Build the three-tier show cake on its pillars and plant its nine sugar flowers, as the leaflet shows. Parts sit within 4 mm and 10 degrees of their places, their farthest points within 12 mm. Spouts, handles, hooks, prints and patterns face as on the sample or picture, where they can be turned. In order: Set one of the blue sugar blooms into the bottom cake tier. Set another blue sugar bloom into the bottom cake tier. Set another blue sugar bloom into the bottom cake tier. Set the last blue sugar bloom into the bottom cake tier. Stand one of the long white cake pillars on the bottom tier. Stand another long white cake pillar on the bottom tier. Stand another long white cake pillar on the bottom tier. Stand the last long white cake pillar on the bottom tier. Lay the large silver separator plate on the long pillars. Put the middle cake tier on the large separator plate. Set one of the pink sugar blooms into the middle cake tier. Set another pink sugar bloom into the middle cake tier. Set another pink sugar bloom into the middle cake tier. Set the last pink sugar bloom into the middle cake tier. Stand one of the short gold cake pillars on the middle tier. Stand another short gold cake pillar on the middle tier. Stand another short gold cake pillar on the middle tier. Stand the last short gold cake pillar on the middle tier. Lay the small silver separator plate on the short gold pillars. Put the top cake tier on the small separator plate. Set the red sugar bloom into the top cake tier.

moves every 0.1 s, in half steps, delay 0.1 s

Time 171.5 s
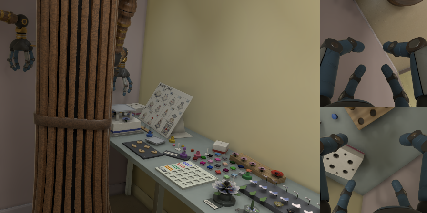C515 R442630853499600499442501582140t500420679i580500679m500580679r420500679e439555749 L295589768500600500576500435060t500540679i540500679m500460679r461500679e239491685

R595544526502478499500
R593542527504480499500
R585540523504482499500
R564530517502488499500 L503498497
R542516512501494497500
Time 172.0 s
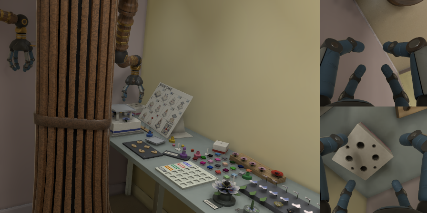C515 R467643860499600499427500568140t500420679i580500679m500580679r420500679e447552760 L295589768500600500576500435060t500540679i540500679m500460679r461500679e239491685

R521506506
R506500500502500499500
hold
hold
R501510497
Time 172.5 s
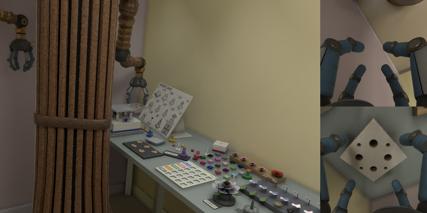C515 R472645862500600500425500566140t500420679i580500679m500580679r420500679e449550763 L295589768500600500576500435060t500540679i540500679m500460679r461500679e239490684

R501524497
R502536499
R501542497
R503536497
R501526497t500501500i498500500m500497500r503500500
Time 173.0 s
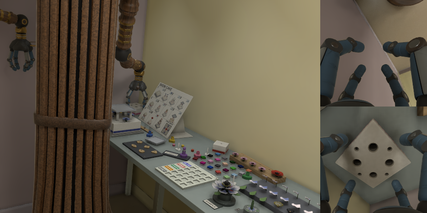C515 R472653862500600499425500566140t500420679i580500679m500580679r420500679e450549766 L295589768500600500576500435060t500540679i540500679m500460679r461500679e239491685

R501514497t500503500i496500500m500494500r505500500
R501506497t500504500i496500500
Ri495500500m500495500r505500500
Rt500503500i495500500m500495500r505500500
Rt500503500i495500500m500495500r505500500
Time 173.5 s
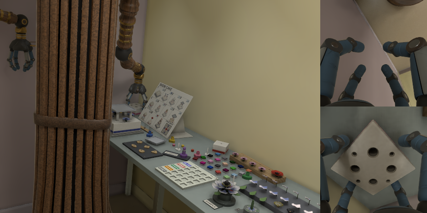C515 R472657862500600500425500566131t500423679i576500679m500574679r425500679e451549767 L295589768500600500576500435060t500540679i540500679m500460679r461500679e239490684

Rt500505500i495500500m500495500r505500500
Ri495500500m500495500r505500500
Rt500504500i500499500m500500501r500499500
R503498497t500509499i486500498m500486498r514500498
R503488497t500519497i471500495m500471495r529500495
R501476497t500528495i459500490m500459489r541500490
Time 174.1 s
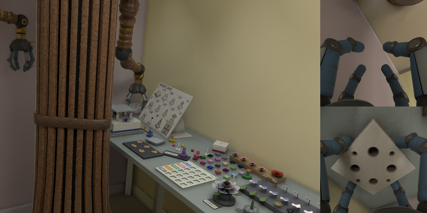C515 R472657862500600500425500566123t500428679i572500679m500570679r429500679e451549767 L295589768500600500576500435060t500540679i540500679m500460679r461500679e239490685

R496458499m500460490e483502493
R489440497500502500500e477504488
R473428496500504500500e476504483
R459422496500504500500
R447422498500504500500
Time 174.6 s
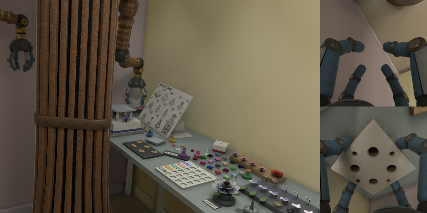C515 R469644862500600501426500567120t500429679i570500679m500568678r430500679e447551762 L295589768500600500576500435060t500540679i540500679m500460679r461500679e239490684

R441428498498504501500
R439436499
R441444500498502501500
R455460498
R472476497498502501500
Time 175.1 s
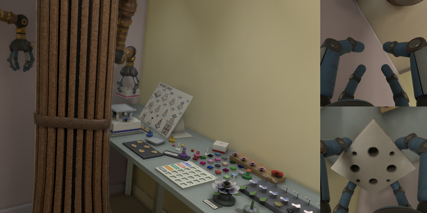C515 R452625862500600501428500570120t500429679i570500679m500568678r431500679e440552758 L295589768500600500576500435060t500540679i540500679m500460679r461500679e239490685

R489488497
hold
hold
B499500500
B493499498
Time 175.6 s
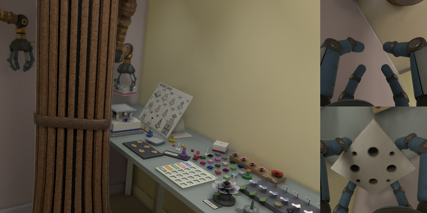C515 R448622862500600500429501570120t500429679i570500679m500568678r431500679e439551758 L295589768500600500576500435060t500540679i540500679m500460679r461500679e239490685

B481498494
B467497489
R506492487503500501500 B456496486
B447495484
B441494482
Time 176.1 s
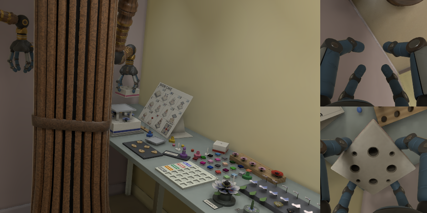C515 R456623848500600499431501572120t500429679i570500679m500568678r431500679e443552743 L300589760500600499574499433060t500540679i540500679m500460679r461500679e242490676

B439494480
B441495481
R500502506 B446495482
B453495484
Rr539501491 B462496487
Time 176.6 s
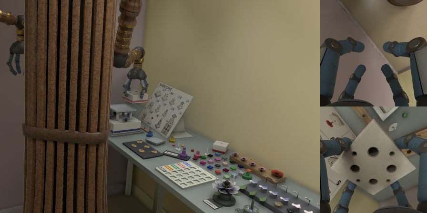C515 R473622811500600500436500577120t500429679i570500679m500568678r431500679e452551709 L311589733500600500569500428060t500540679i540500679m500460679r461500679e247491656

B473498492
B486499496
B493497497
B489492495
B478484490
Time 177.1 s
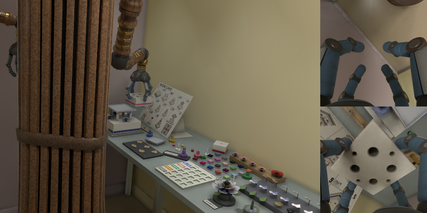C515 R479622796500600500439500579120t500429679i570500679m500569678r431500679e456551695 L314589723500600500567500426060t500540679i540500679m500460679r461500679e248491648

B466477485
B457472482
B450470479
B448469478
B451469480
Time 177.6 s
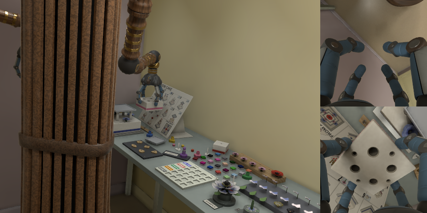C515 R501622772500600500443500582120t500429679i570500679m500569678r431500679e471552671 L333588709500600500563500422060t500540679i540500679m500460679r461500679e261490637

B457471482
B464476484
B473482488
B484489493
hold
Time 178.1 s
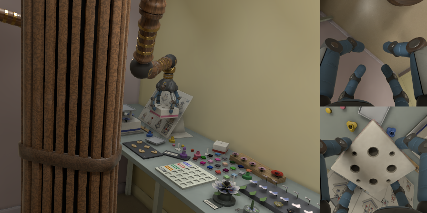C515 R523622742500600500449500586120t500429679i570500679m500569678r431500679e487551645 L351589691500600500557500418060t500540679i540500679m500460679r461500679e276491625

hold
Ri461501491m499461490
hold
hold
hold
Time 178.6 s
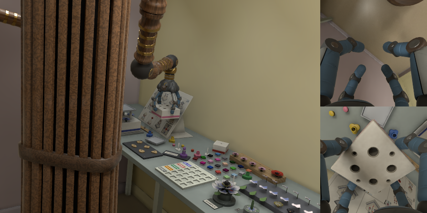C515 R524623742500600500449500586120t500429679i570501679m500569678r431500679e488551643 L351589691500600500557499418060t500540679i540500679m500460679r461500679e276491624

hold
hold
hold
hold
R488494502
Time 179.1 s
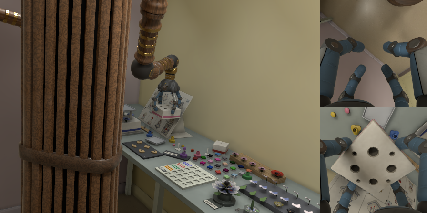C515 R525622740500600500449500586120t500429679i570501679m500569678r431500679e488551642 L352589690500600500557500418060t500540679i540500679m500460679r461500679e277490623

R472490503
R446484509500498500500
R425480514
R411476518500498500500
R409476519500496500500
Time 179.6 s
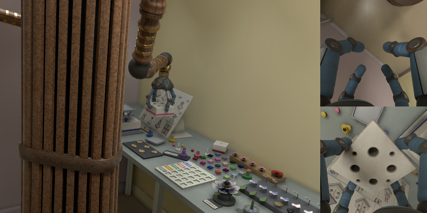C515 R513620743500600500448500586120t500429679i570501679m500569678r431500679e484551643 L352589690500600500557500418060t500540679i540500679m500460679r461500679e276490623

R408476521r539502491
R407476519501496502500e459480517 L503498497
R409474519501496502500
R407474519501496502500
R409476519
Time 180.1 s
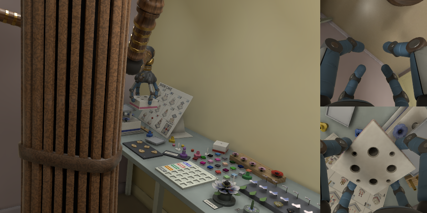C515 R487613749500600500446500584120t500429679i570501679m500569678r431500679e474547645 L352589690500600500557500418060t500540679i540500679m500460679r461500679e277490623

R409474519500496500500
R411474518
R417478516
R441482513501498502500
R465488507
